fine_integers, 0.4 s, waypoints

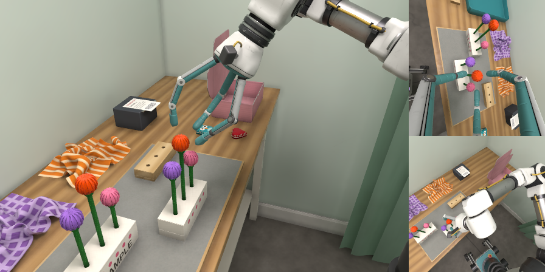R 483 92 1063, 45 30 -84, 83 -49 27, 55, tips 0 -34 199, 29 17 200, -29 17 199. Camera 205 543 1362, 41 -75 -51, -88 -48 -1
48294,9178,106315,-25426,-15835,-8795,5470,0,-3412,19912,2902,1672,19971,-2905,1697,19950

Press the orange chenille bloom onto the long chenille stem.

47603,8678,111622,-25433,-15841,-8760,6994,0,-4154,19908,3616,2038,19967,-3554,2073,19945
